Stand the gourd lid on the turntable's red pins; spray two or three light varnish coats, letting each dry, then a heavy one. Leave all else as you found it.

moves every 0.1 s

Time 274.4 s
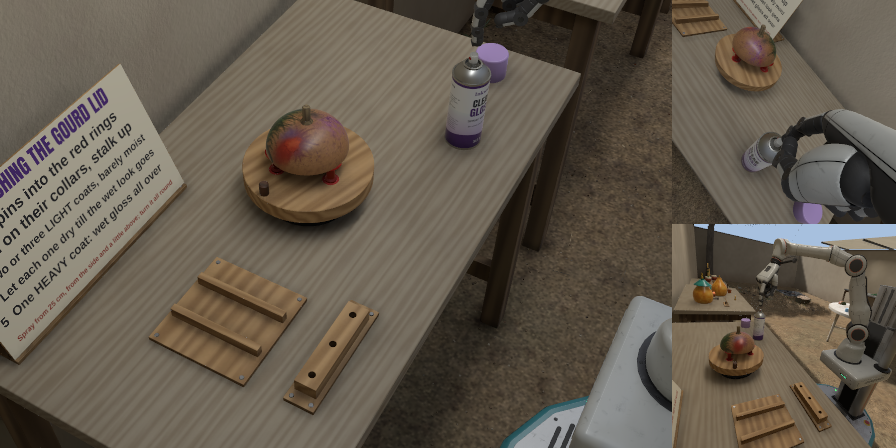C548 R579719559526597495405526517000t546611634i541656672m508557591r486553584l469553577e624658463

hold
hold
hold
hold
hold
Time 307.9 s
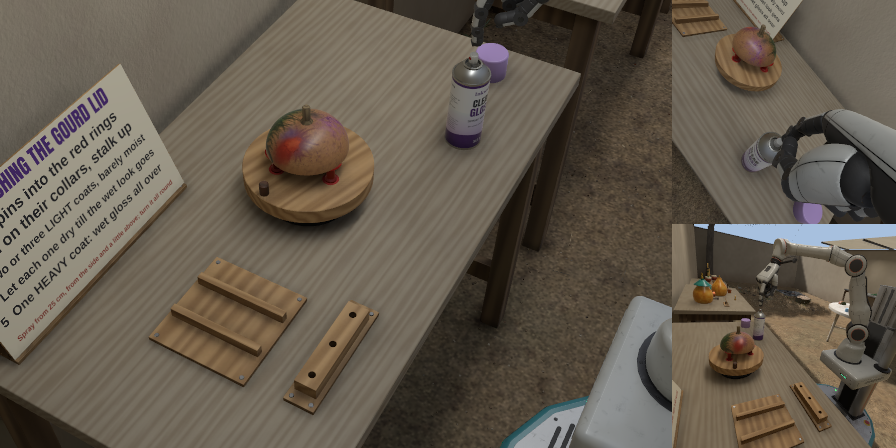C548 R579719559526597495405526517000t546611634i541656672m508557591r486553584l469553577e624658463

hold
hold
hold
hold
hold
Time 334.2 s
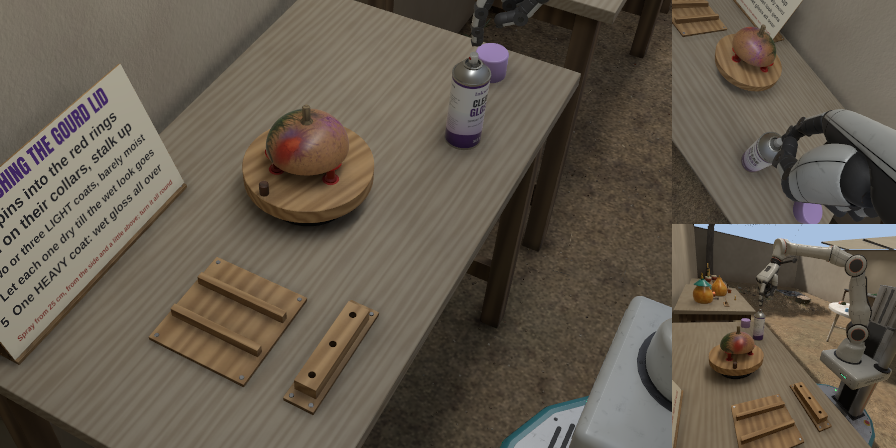C548 R579719559526597495405526517000t546611634i541656672m508557591r486553584l469553577e624658463

hold
hold
hold
hold
hold
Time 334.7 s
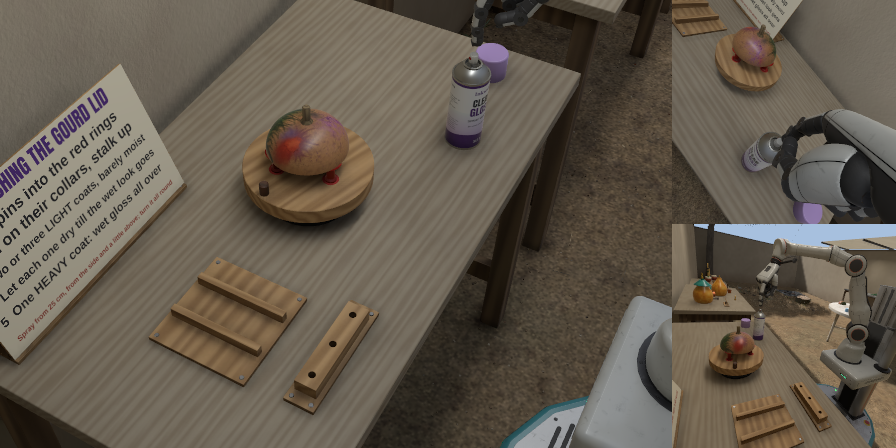C548 R579719559526597495405526517000t546611634i541656672m508557591r486553584l469553577e624658463

hold
hold
hold
hold
hold
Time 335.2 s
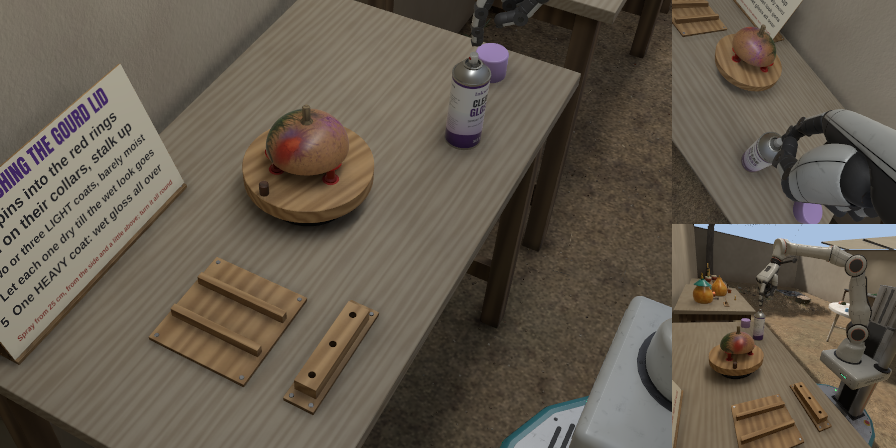C548 R579719559526597495405526517000t546611634i541656672m508557591r486553584l469553577e624658463

hold
hold
hold
hold
hold
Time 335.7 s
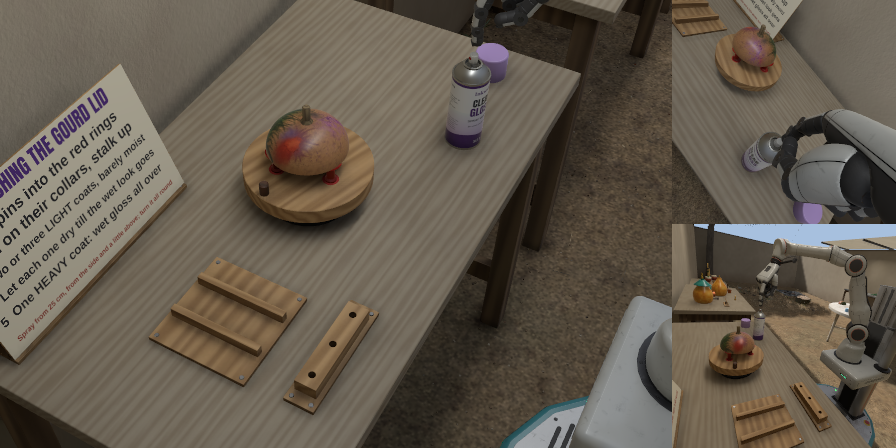C548 R579719559526597495405526517000t546611634i541656672m508557591r486553584l469553577e624658463

hold
hold
hold
hold
hold
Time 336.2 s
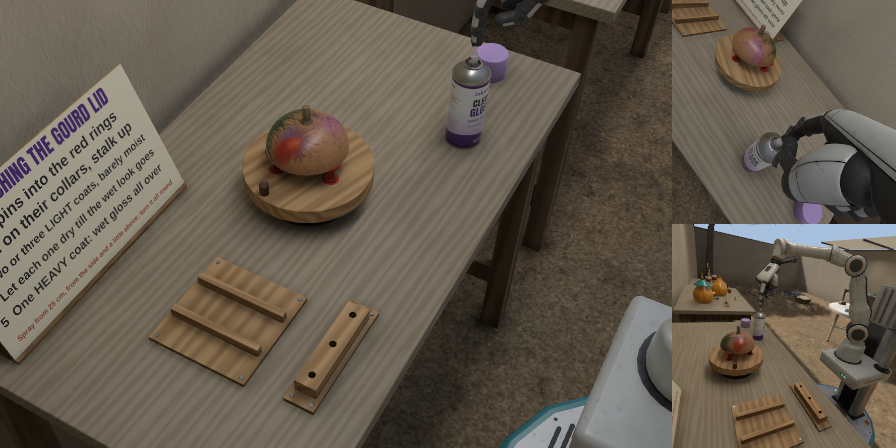C548 R579719559526597495405526517000t546611634i541656672m508557591r486553584l469553577e624658463

hold
hold
hold
hold
hold
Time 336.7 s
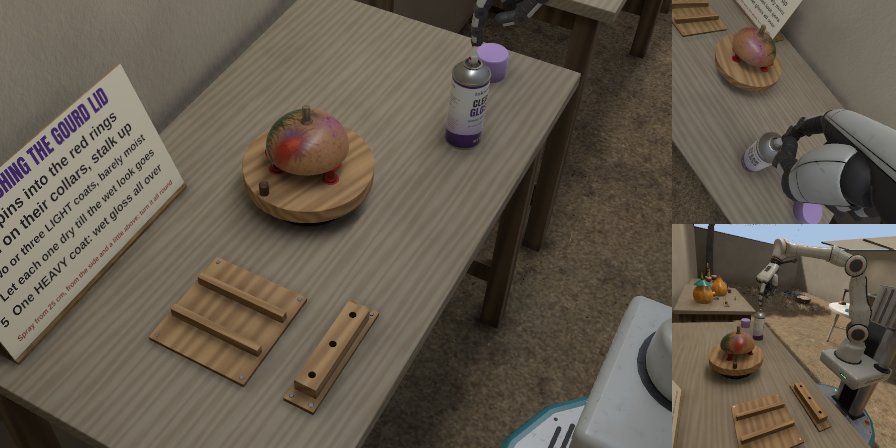C548 R579719559526597495405526517000t546611634i541656672m508557591r486553584l469553577e624658463

hold
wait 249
R501503499
R501509499
R503518499
R505523499
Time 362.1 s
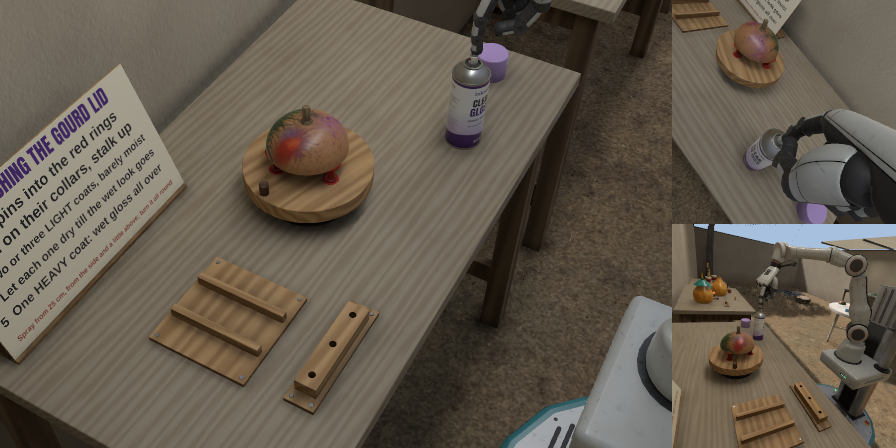C548 R579724559525597495405526517000t546611634i541656672m508557591r486553584l469553577e624658462

R504516500
hold
hold
R501509499
hold
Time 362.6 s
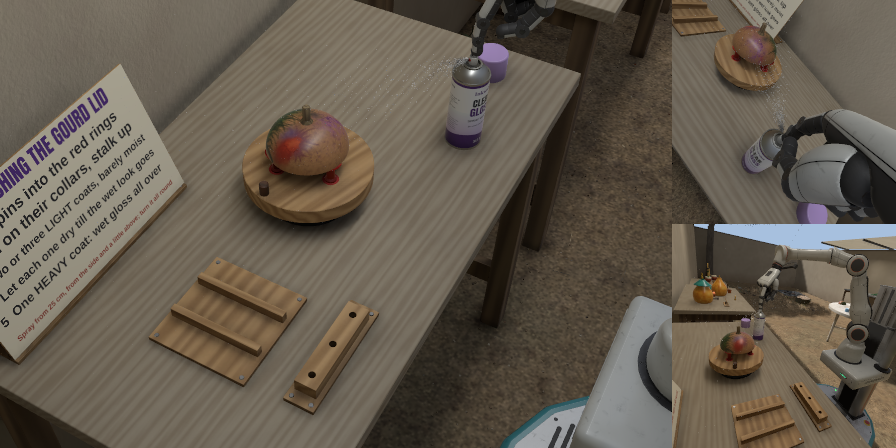C548 R580725559520598496404521517000t546611634i541657672m508557591r486553584l469553577e625658461

R500507499
R498496499i499499501
R495484498
R492480493
R488479486
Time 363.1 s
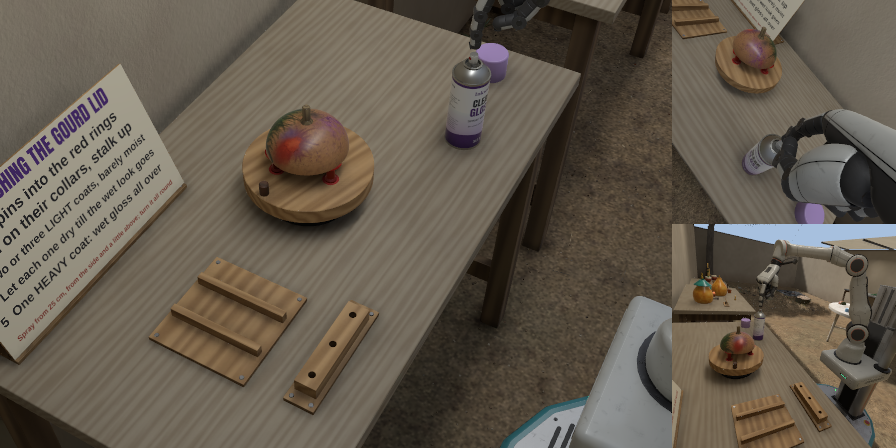C548 R577719557525597495405525517000t546611634i541656673m508557591r486553584l469553577e624658462

R480488473i500500499
R472498463
R468506457
R469511457
R470515457
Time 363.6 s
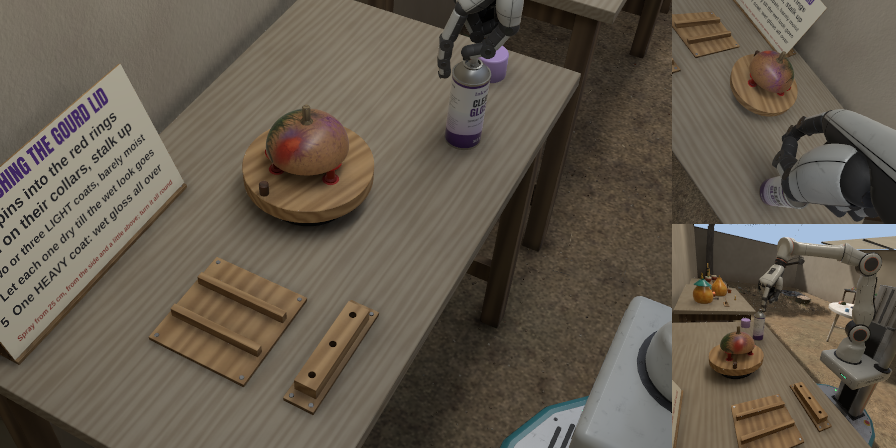C548 R562721537526596496405527518000t546611634i540656672m508557591r486553584l469553577e625655449

R470518456
R470519457
R471518458
R470518457
R470519459
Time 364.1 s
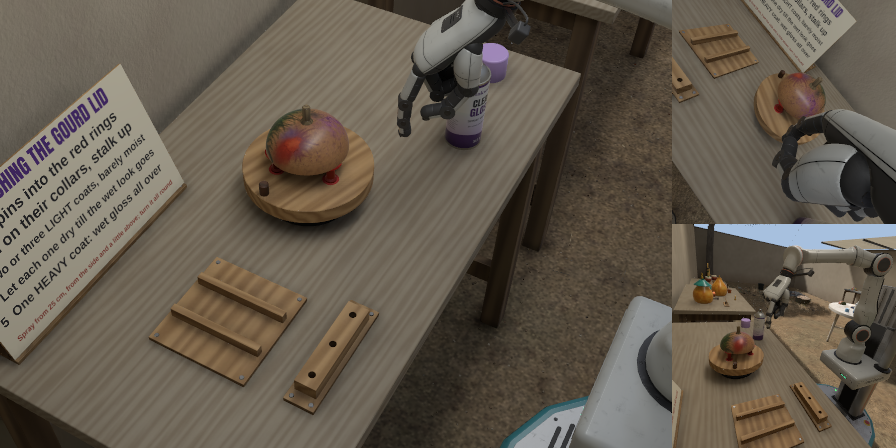C548 R545732513527596496405527517000t546611634i541656672m508557591r486553584l469553577e628653439

R468524467
R465529477
R469529490
R475528499
R485526505
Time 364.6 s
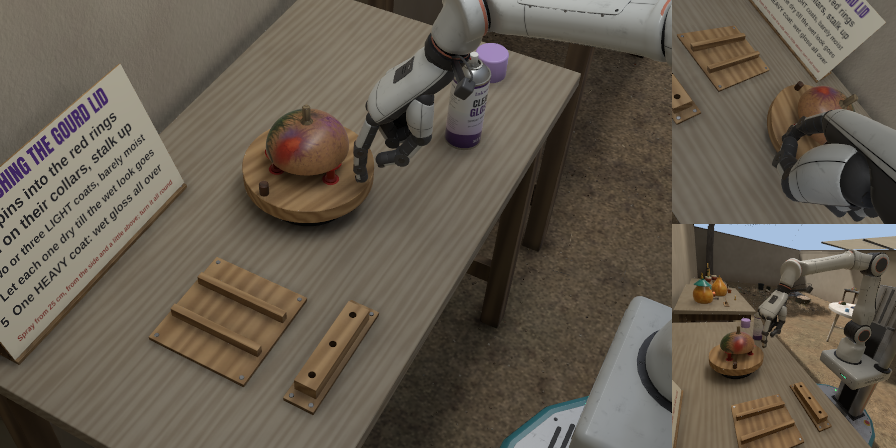C548 R529747506527596495405527517000t546611634i541656672m508557591r486553584l469553577e622654442

R495523508
R506515516
R512507526
R513502540
R510502550
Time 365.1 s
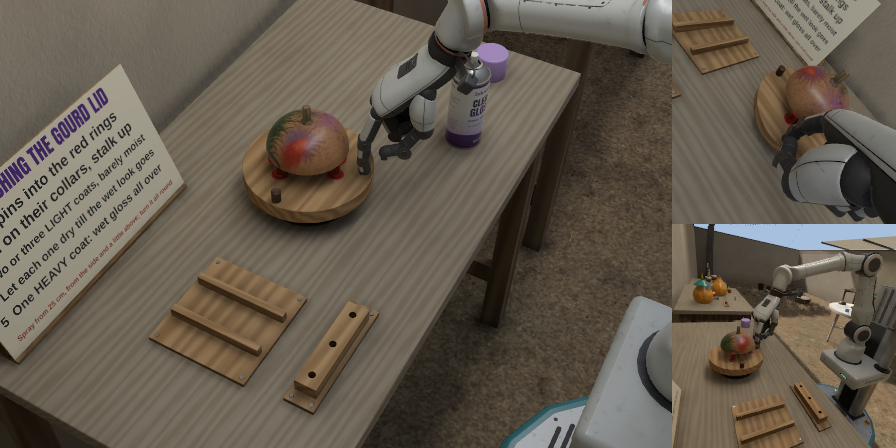C548 R532752519525597495405525517000t546611634i541656672m508557591r486553584l469553577e618656448

R499501554
R487501552i500500501
R477498548
R473492543
R483477537
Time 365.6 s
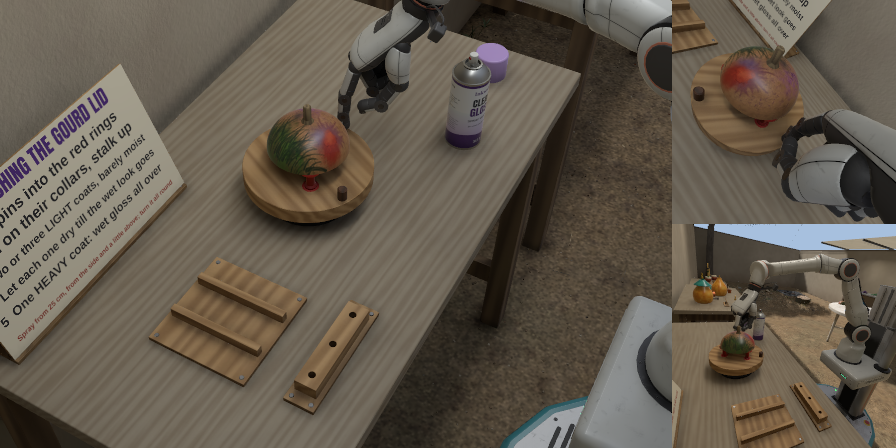C548 R523750545526596494405526517000t546611634i541656673m508557591r486553584l469553577e604665468

R499462532
R518457523
R532462515
R543467507
R548472502
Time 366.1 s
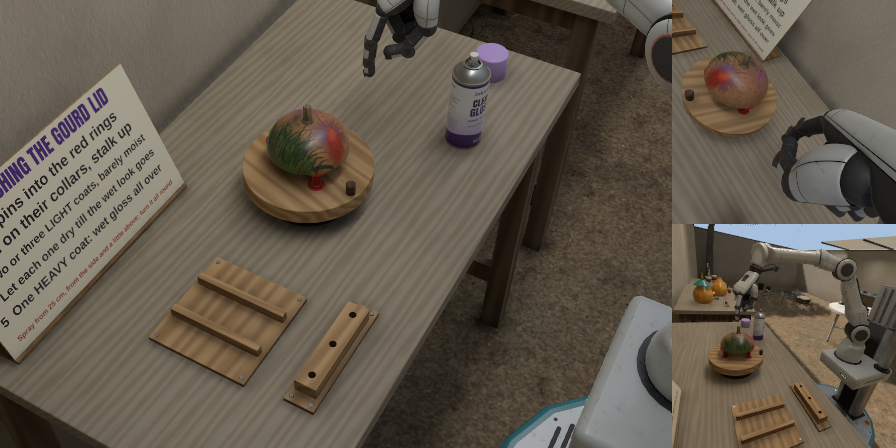C548 R537730555525597496405525517000t546611634i541656673m508557591r486553584l469553577e608665471

R550474500
R550474500
R550474500
R551477500
R551486503
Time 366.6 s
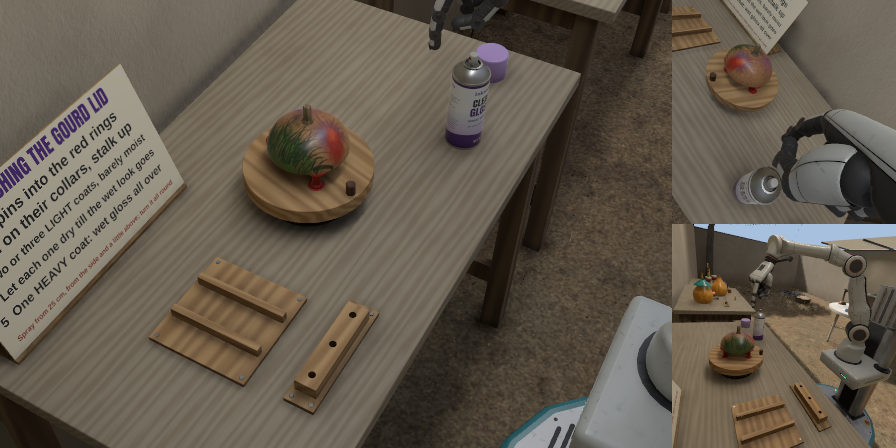C548 R564718555524597496405525518000t546611634i541656673m508557591r486553584l469553577e619659463

R549496507
R539504508
R527507506
R513504503
R504501500
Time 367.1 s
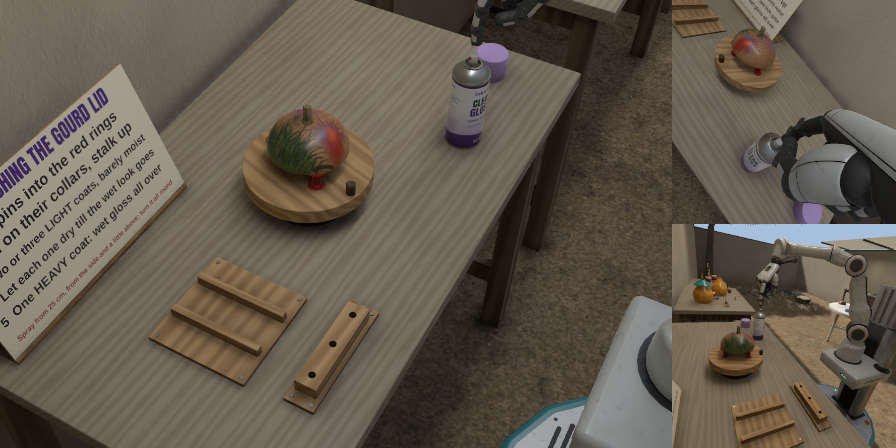C548 R579719559525597496405525517000t546611634i541656673m508557591r486553584l469553577e624658462

hold
hold
R500504499
R501510499
R503518499
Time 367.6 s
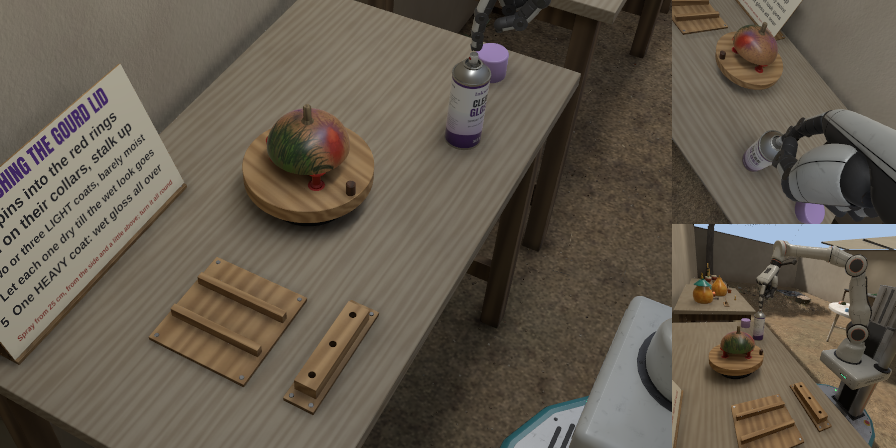C548 R579722559526596495405526517000t546611634i541656673m508557591r486553584l469553577e624658462

R505522499
R504516500500500500500i500500499
hold
hold
R501509499i499499501
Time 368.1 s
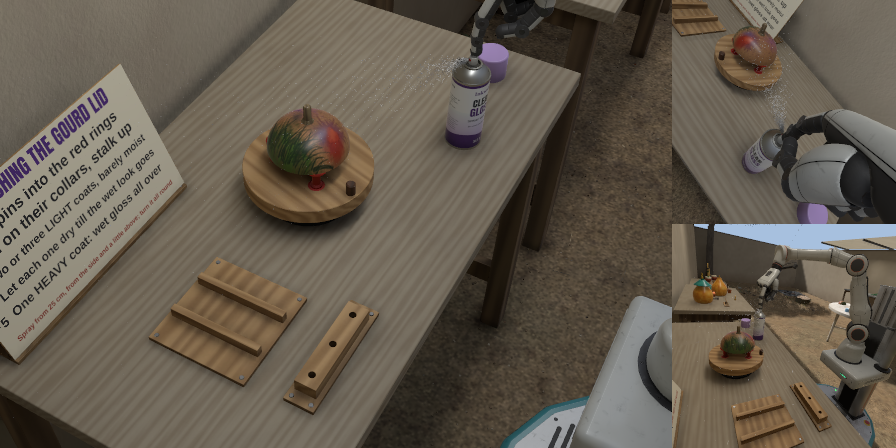C548 R580725559521598496404521517000t546611634i542657671m508557591r486553584l469553577e625658462

Ri498498501
R500506499
R498496499
R496485498i499498501
R492480494
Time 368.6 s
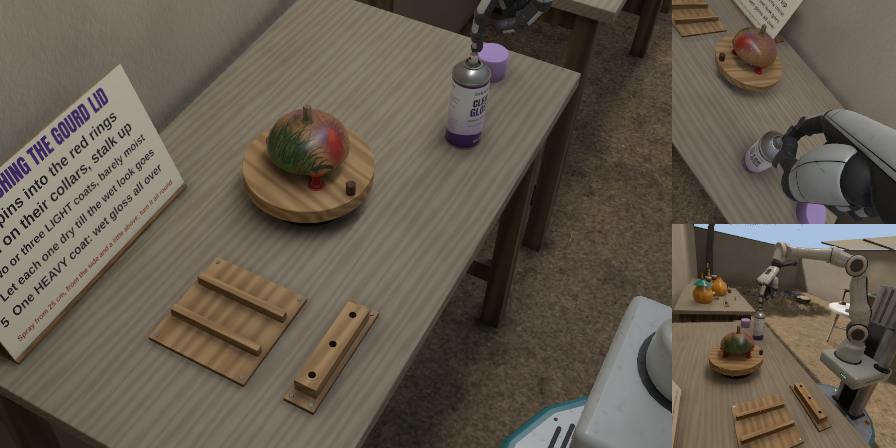C548 R579722558524597495405524517000t546611634i540655672m508557591r486553584l469553577e624658462

R487479486i501501500
R479488474
R470498464
R467508459
R467515459
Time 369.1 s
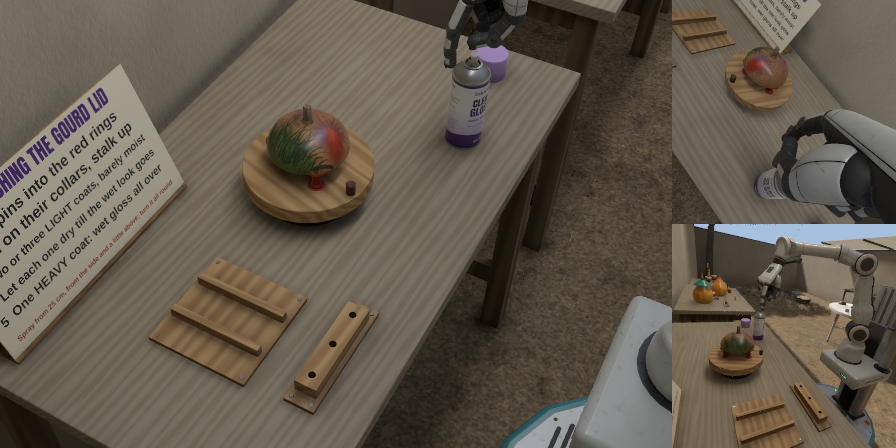C548 R565720542526596495405527517000t546611634i541656672m508557591r486553584l469553577e624656453

R468520460
R468523462
R468524462
R468525462
R468527466
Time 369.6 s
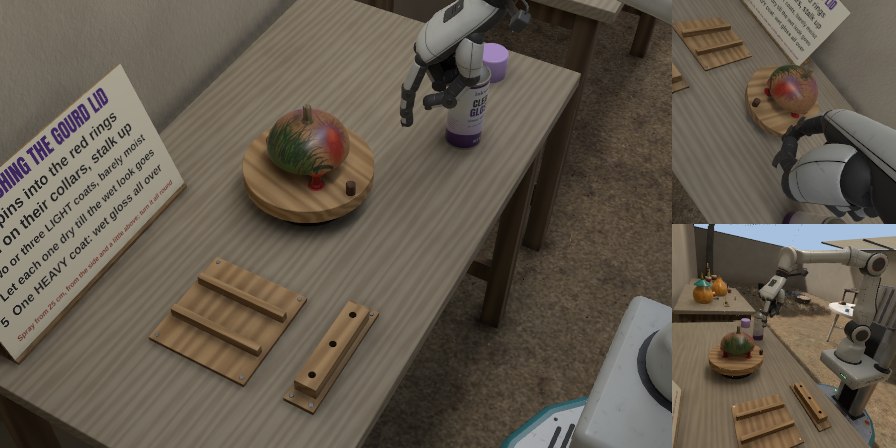C548 R547733522527596495405527517000t546611634i541656672m508557591r486553584l469553577e625654443

R467530473
R469531481
R474529489
R483526497
R492523503
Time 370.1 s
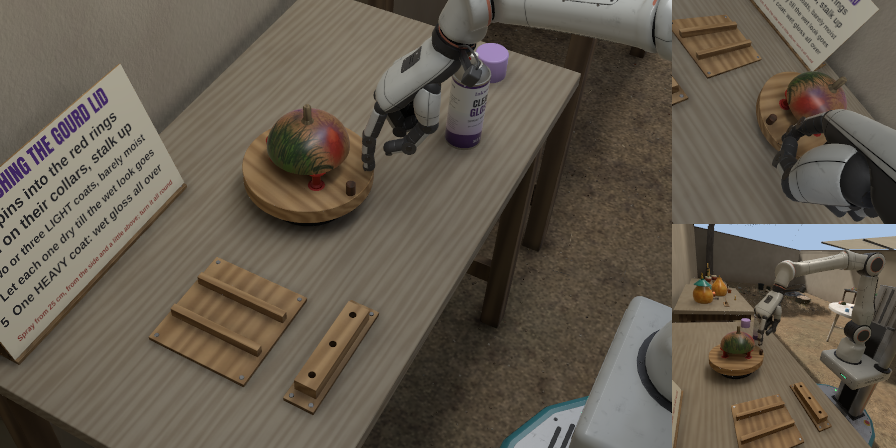C548 R533749515527596495405527517000t546611634i541656672m508557591r486553584l469553577e620655446

R499517514
R502509526
R499504539
R493502548
R482502550i499500500
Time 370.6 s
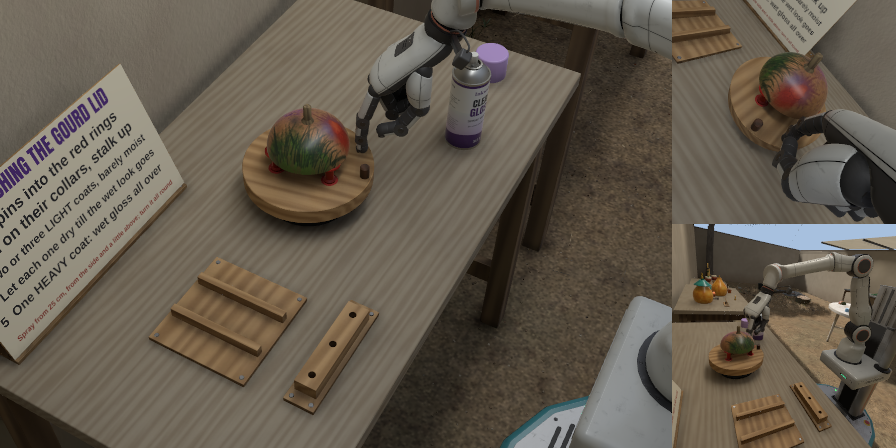C548 R530752533525597495405525517000t546611634i542657672m508557591r486553584l469553577e613658457

R471502546
R461499537
R459494530
R467480528
R484465527
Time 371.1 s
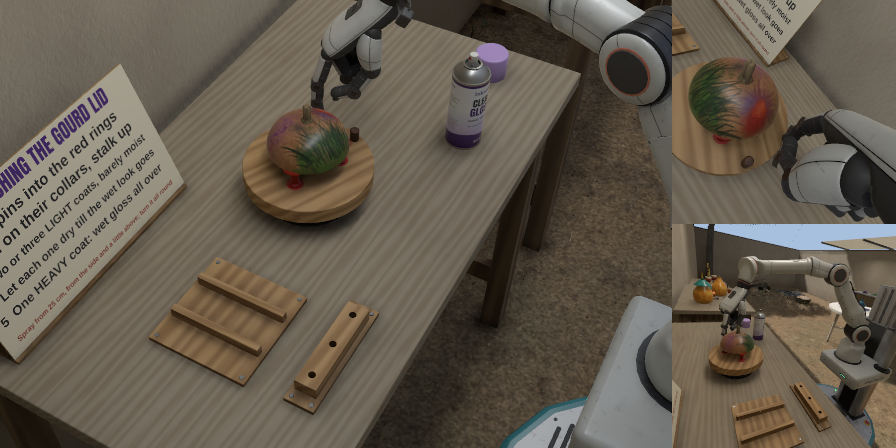C548 R512747551526596494405527517000t546611634i541656672m508557591r486553584l469553577e596672475

R507458523
R527462516
R542469508
R550475502
R552479498
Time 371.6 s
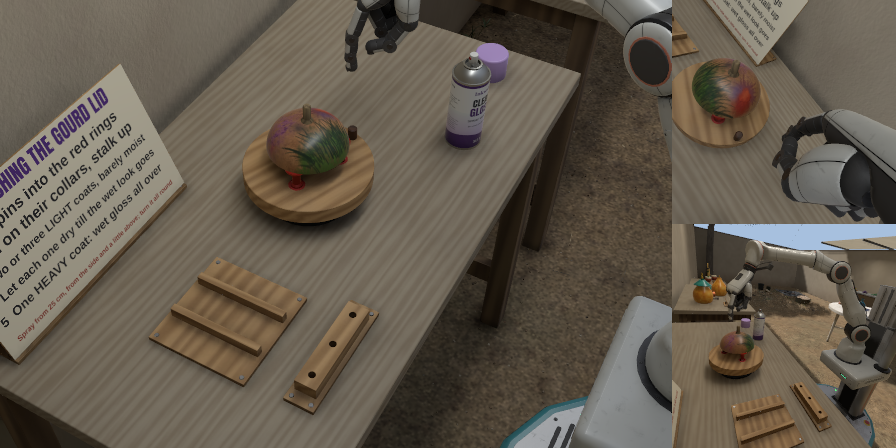C548 R530730557525597496405525517000t546611634i541656672m508557591r486553584l469553577e603669475

R553478498
R551479498
R552479499
R552480498
R552482499
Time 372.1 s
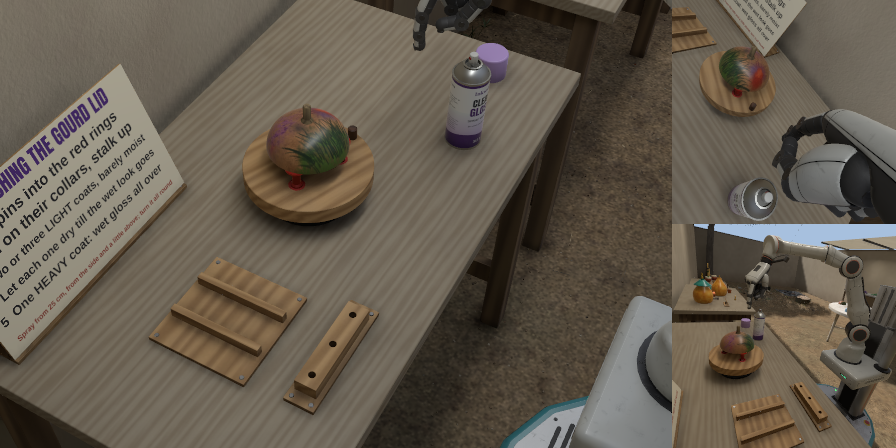C548 R558719556524597496405525518000t546611634i541656672m508557591r486553584l469553577e616661466

R552489501
R550498504
R540505504
R528506504
R514505502
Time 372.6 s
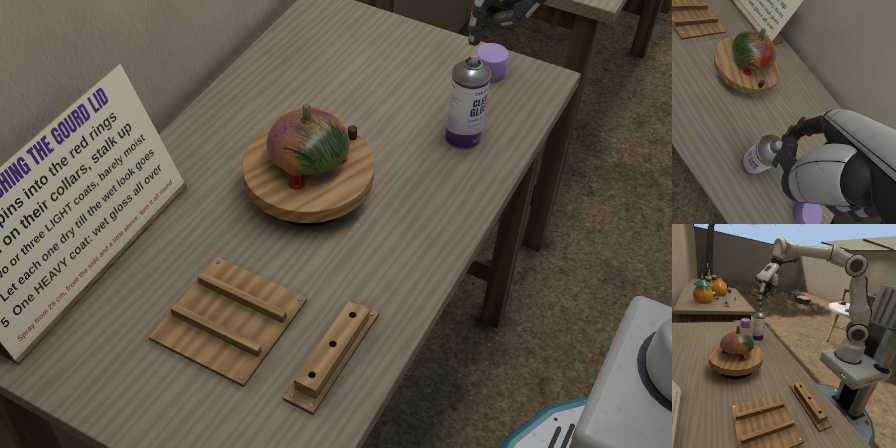C548 R579719558525597496405525517000t546611634i541656672m508557591r486553584l469553577e624658462

hold
hold
hold
R500504499
R501509499
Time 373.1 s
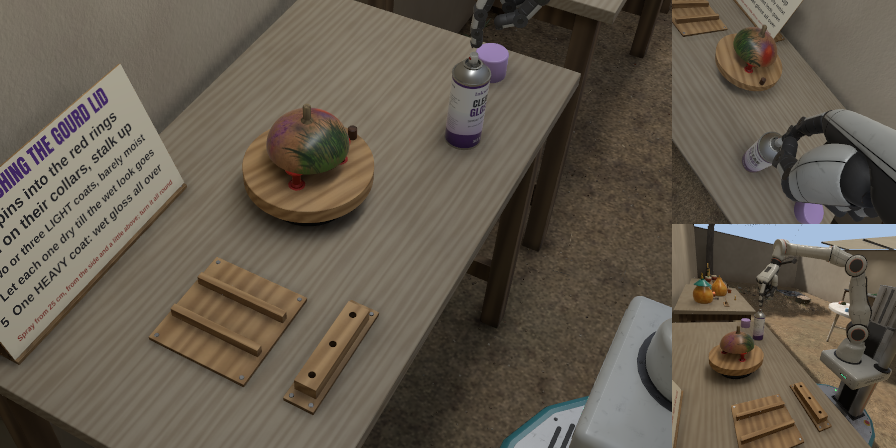C548 R579721558526597495405526517000t546611634i541656672m508557591r486553584l469553577e624658463

R503517499
R505522500
R504516500
hold
hold
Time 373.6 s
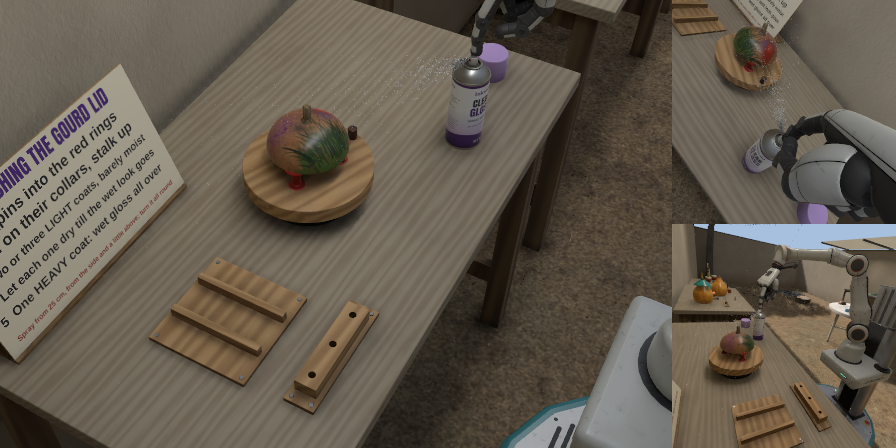C548 R580725559521598496404521517000t546611634i541657672m508557591r486553584l469553577e625658462

hold
hold
R500507499i499498501
R498496499
R496485498
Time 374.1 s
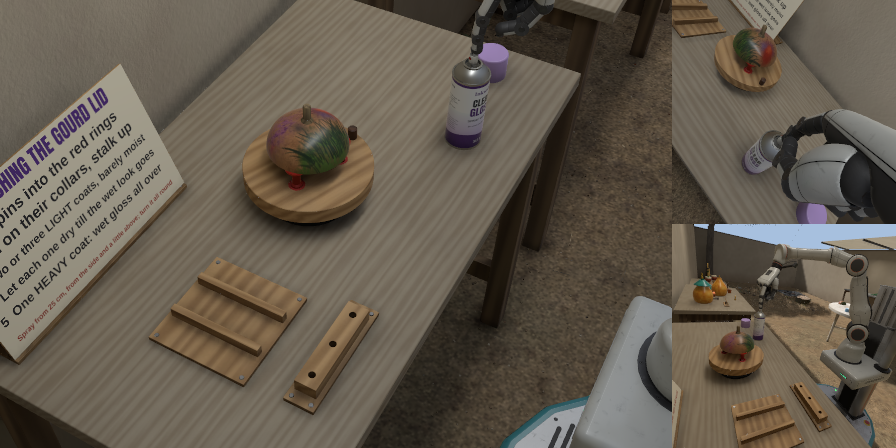C548 R579724559522597495404522517000t546611634i541655673m508557591r486553584l469553577e625658462

R493481494
R488479486i500501500
R480487474
R472497463
R469506458
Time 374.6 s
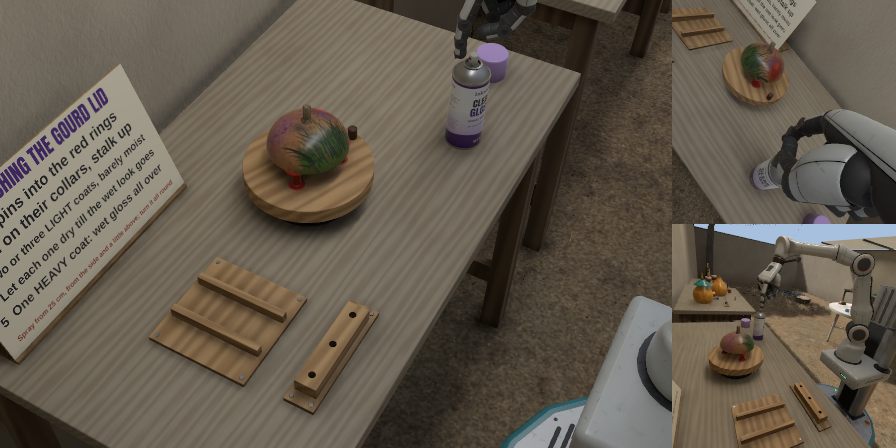C548 R569718546526597495405526517000t546611634i541656673m508557591r486553584l469553577e624656455

R469510457
R471514458
R471517458
R471518459
R471518459
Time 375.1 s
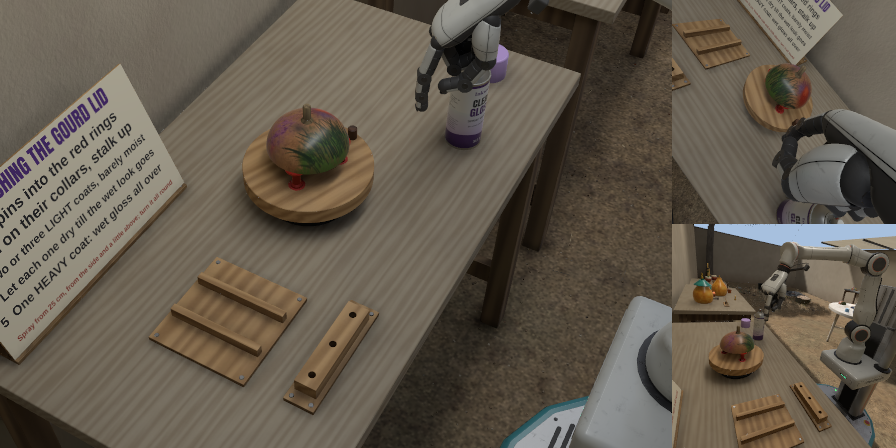C548 R552727524527596496405527517000t546611634i541656673m508557591r486553584l469553577e626654442

R472518459
R471518460
R468522464
R467526473
R468529486
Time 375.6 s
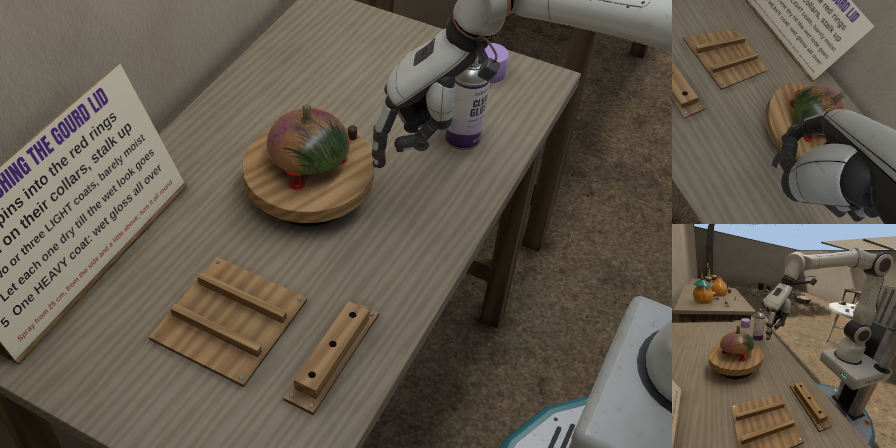C548 R535739505527596495405527517000t546611634i541656673m508557591r486553584l469553577e627654439

R472528497
R482526503
R492524506500500501500
R503517513
R509511520
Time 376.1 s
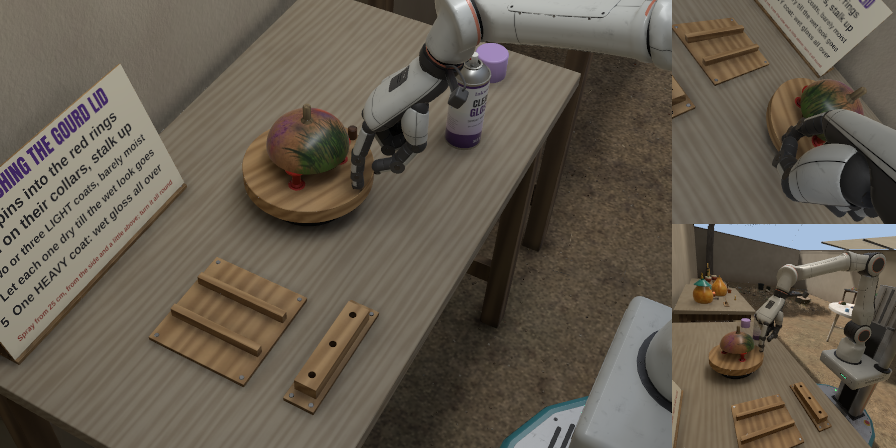C548 R529752509527596495405527517000t546611634i541656673m508557591r486553584l469553577e619655445

R513505533
R513503545
R505502552
R494502552
R481502548
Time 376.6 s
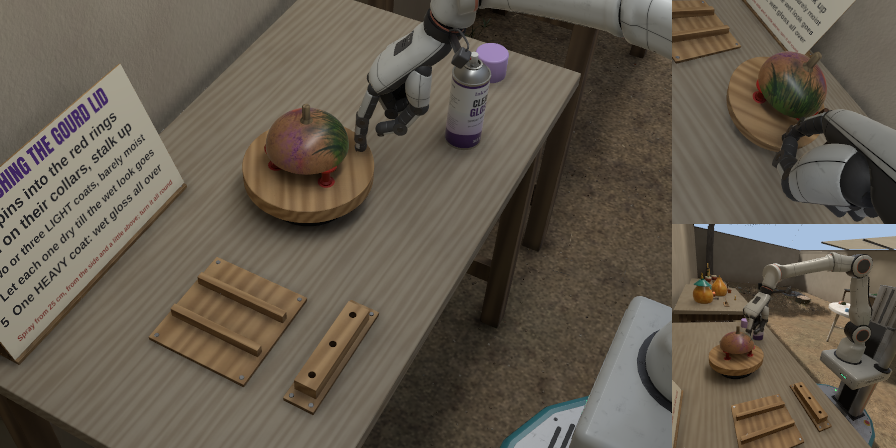C548 R530752533525597495405525517000t546611634i541658672m508557591r486553584l469553577e612659457

R473500544i500499500
R472491540
R478479535i499498500
R493465531
R509459527
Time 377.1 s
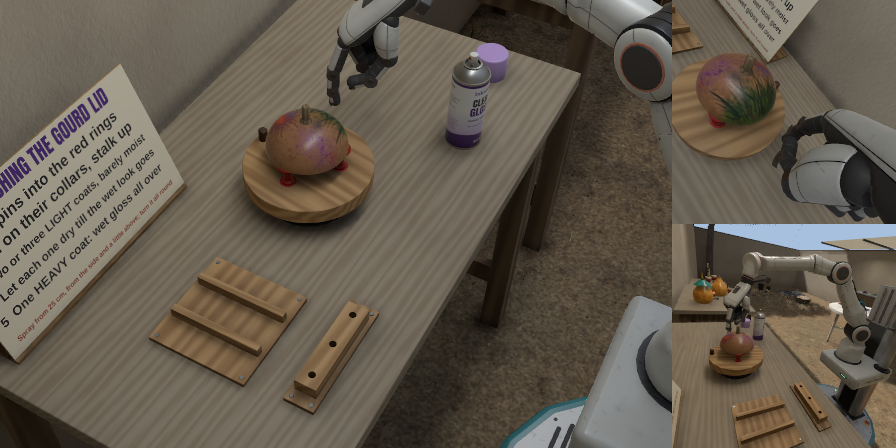C548 R520742553526596495405527517000t546611634i540655672m508557591r486553584l469553577e600669474

R528462517i500501500
R541470506
R548473501
R548476499
R550477499
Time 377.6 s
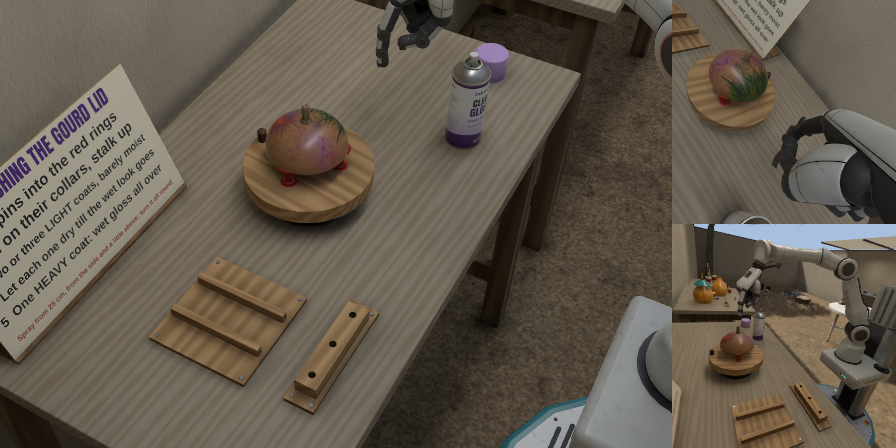C548 R543726556525597496405525517000t546611634i540656672m508557591r486553584l469553577e610664470

R550476499
R550476499
R550479499499500499500
R549489502
R548498506499500499500
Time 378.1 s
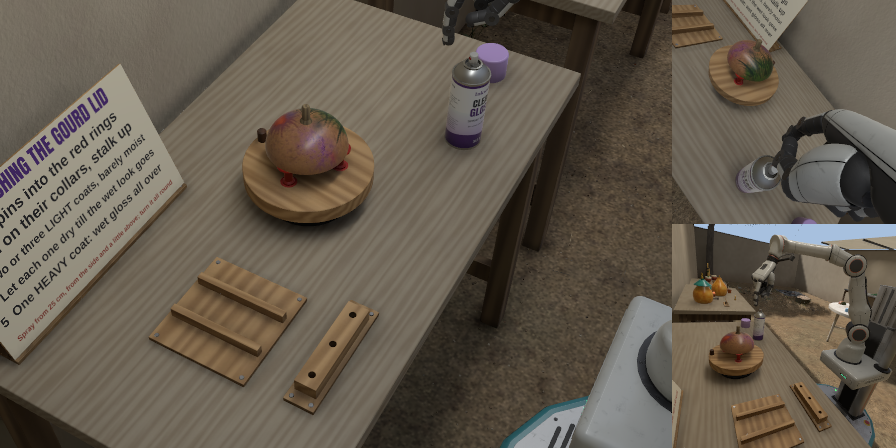C548 R569717557525597496405525518000t546611634i540656672m508557591r486553584l469553577e621659463

R538505506
R526506505
R513504502
R505501500
R501500499
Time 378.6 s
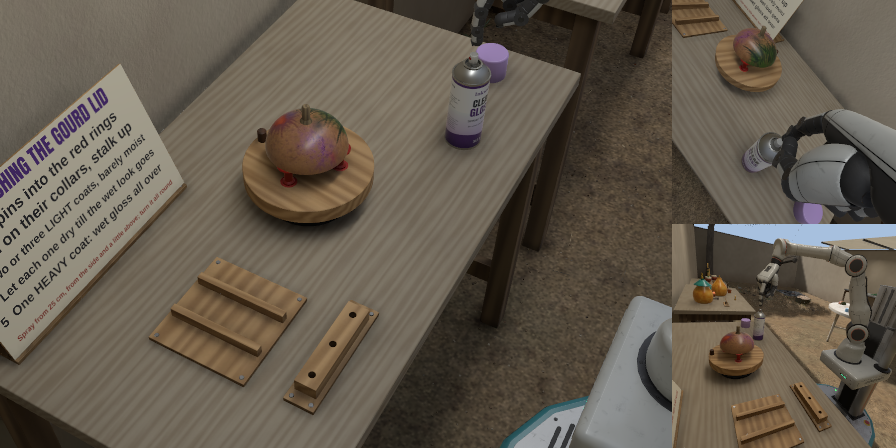C548 R579719559525597495405526517000t546611634i540656672m508557591r486553584l469553577e624658463

hold
R500500499
R500504499
R500509499
R503517500
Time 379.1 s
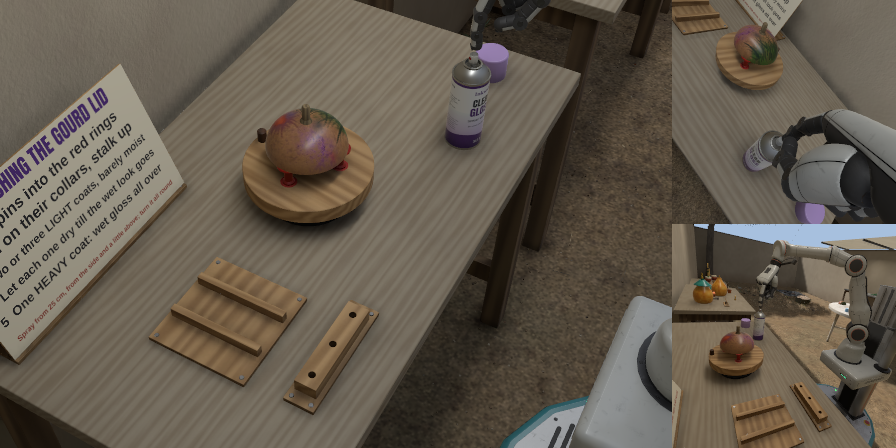C548 R579722559526596495405526517000t546611634i540656672m508557591r486553584l469553577e624658463

R505523499
R504516499
hold
Ri500498501
hold
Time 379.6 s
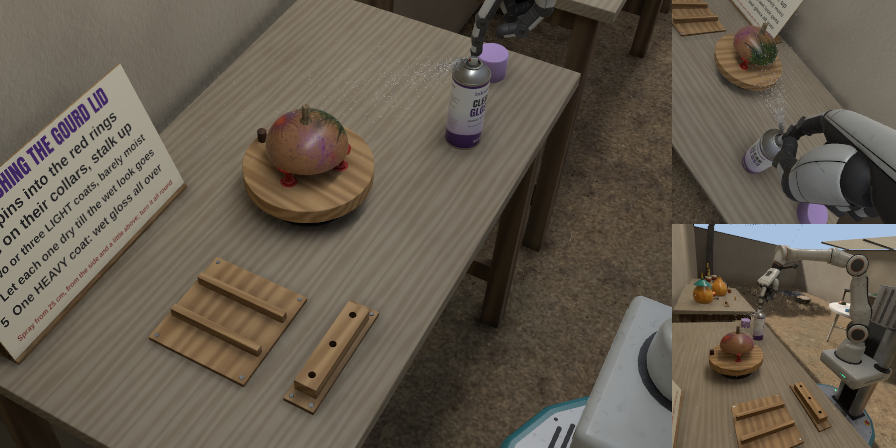C548 R580725559521598496404521517000t546611634i541657672m508557591r486553584l469553577e625658462

R501509500i500498501
R501507499
R498496499
R496485499
R497485499
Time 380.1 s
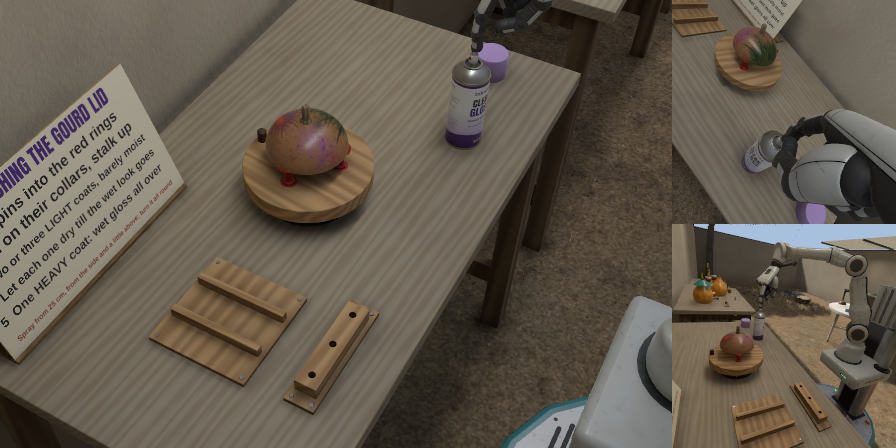C548 R579722559524597495405524517000t546611634i541655673m508557591r486553584l469553577e624658462

R498486499
R500493499i500501500
hold
hold
hold
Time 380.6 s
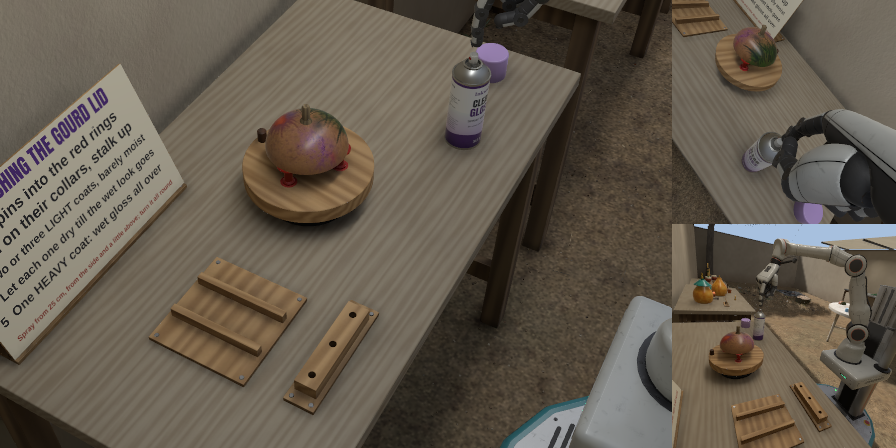C548 R579719559526596495405526517000t546611634i541656673m508557591r486553584l469553577e624658463

hold
hold
hold
hold
hold
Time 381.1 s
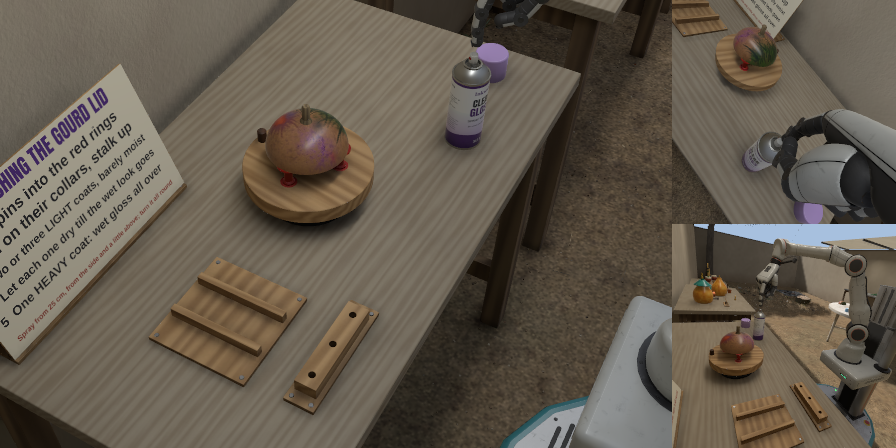C548 R579719559526596495405526517000t546611634i541656673m508557591r486553584l469553577e624658463

hold
hold
hold
hold
hold
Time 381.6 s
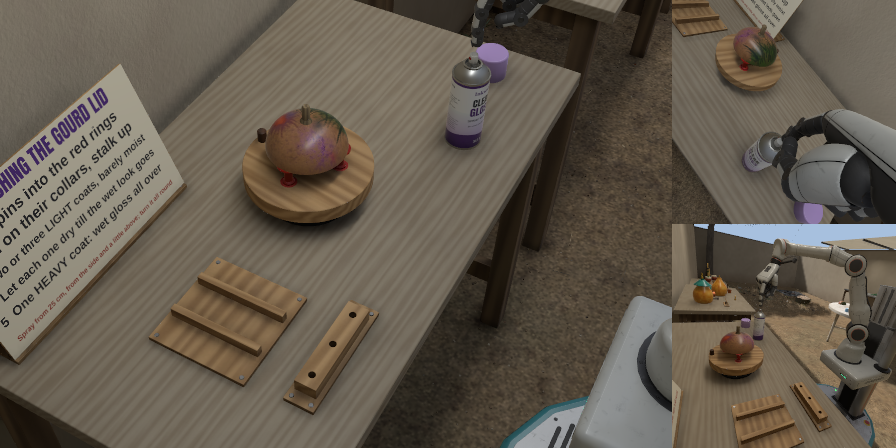C548 R579719559526596495405526517000t546611634i541656673m508557591r486553584l469553577e624658463

hold
hold
hold
hold
hold
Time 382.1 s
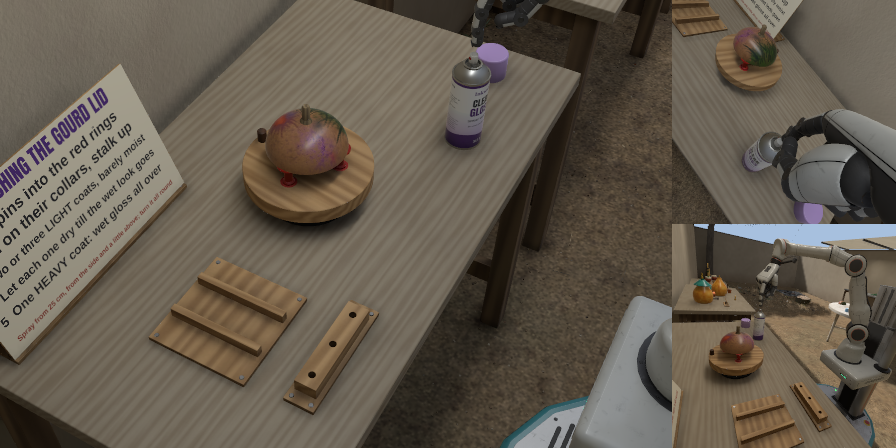C548 R579719559526596495405526517000t546611634i541656673m508557591r486553584l469553577e624658463

hold
hold
hold
hold
hold
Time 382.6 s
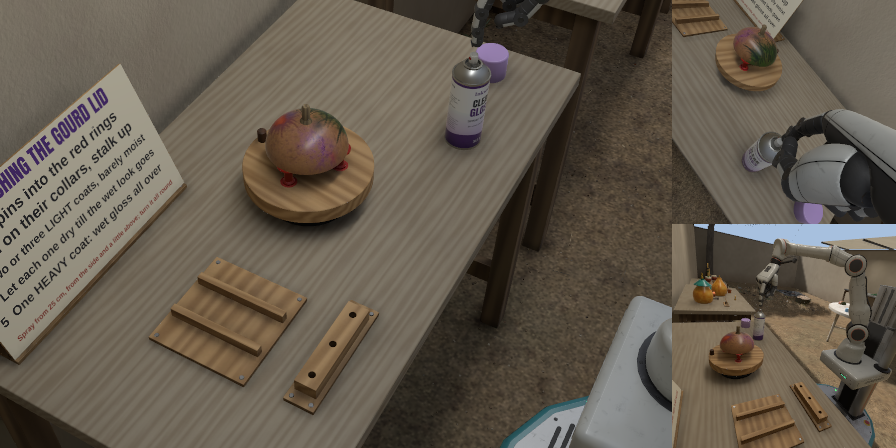C548 R579719559526596495405526517000t546611634i541656673m508557591r486553584l469553577e624658463

hold
hold
hold
hold
hold
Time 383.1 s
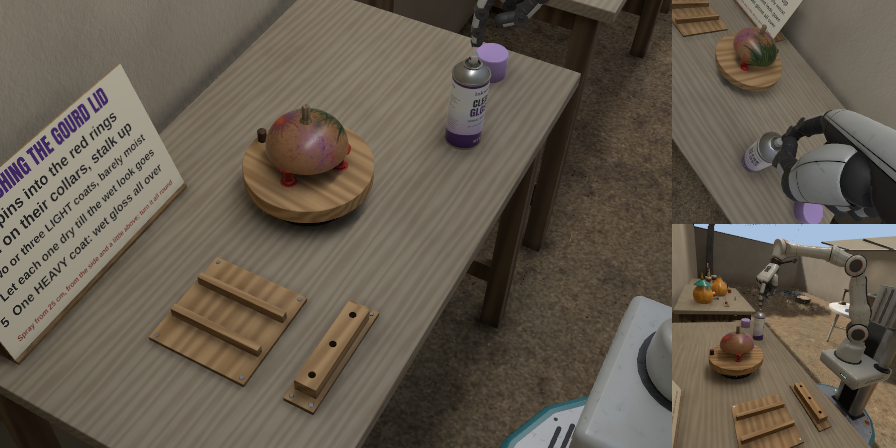C548 R579719559526596495405526517000t546611634i541656673m508557591r486553584l469553577e624658463

hold
hold
hold
hold
hold
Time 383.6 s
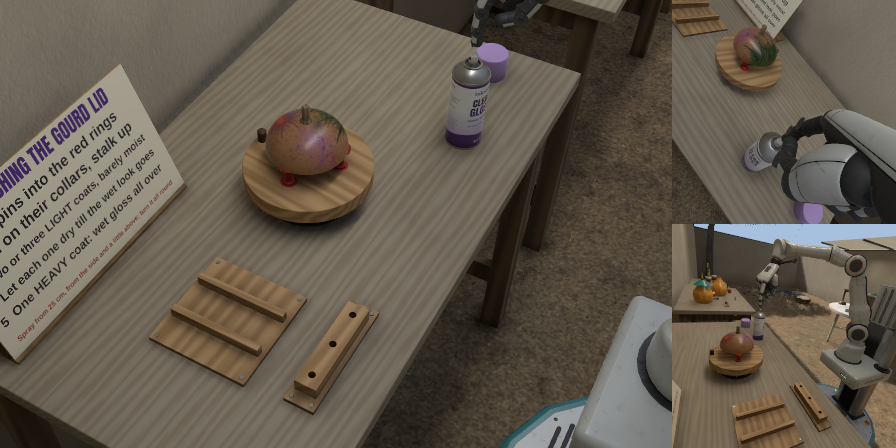C548 R579719559526596495405526517000t546611634i541656673m508557591r486553584l469553577e624658463

hold
hold
hold
hold
hold
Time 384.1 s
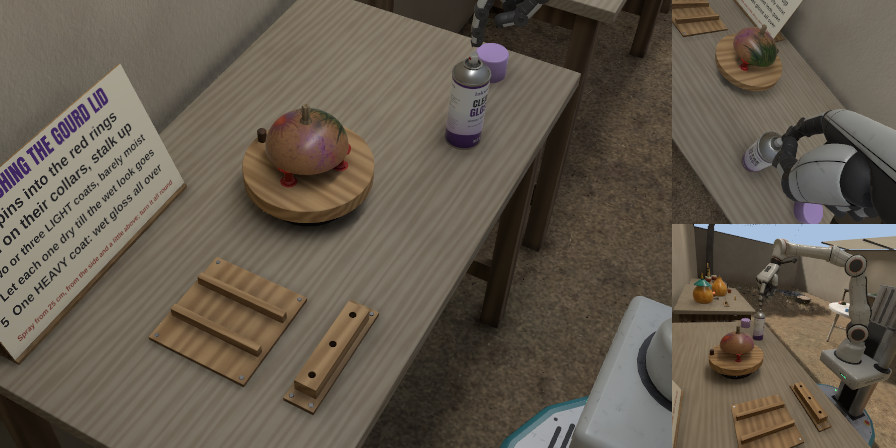C548 R579719559526596495405526517000t546611634i541656673m508557591r486553584l469553577e624658463

hold
hold
hold
hold
hold
